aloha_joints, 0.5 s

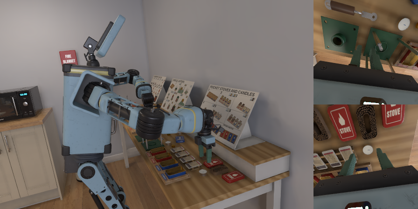R joints 69 60 -69 87 75 -82 25, 468 -420 886, -1 1 -100, 1 -100 -1, 56. L joints 105 27 -118 117 81 -65 92, 349 101 908, -1 0 -100, 2 -100 0, 23. Torso joints 501. Base. Camera 2 -1222 1386, 29 93 -23, 94 -32 -10
[1.833, 0.469, -2.054, 2.038, 1.418, -1.140, 1.611, 0.20, 1.196, 1.043, -1.202, 1.520, 1.308, -1.429, 0.435, 0.51, 0.501, 0.000, 0.000, 0.000]

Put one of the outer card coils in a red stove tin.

[1.833, 0.469, -2.054, 2.039, 1.418, -1.139, 1.612, 0.20, 1.260, 0.842, -1.240, 1.111, 1.296, -1.379, 0.219, 0.51, 0.501, 0.000, 0.000, 0.000]
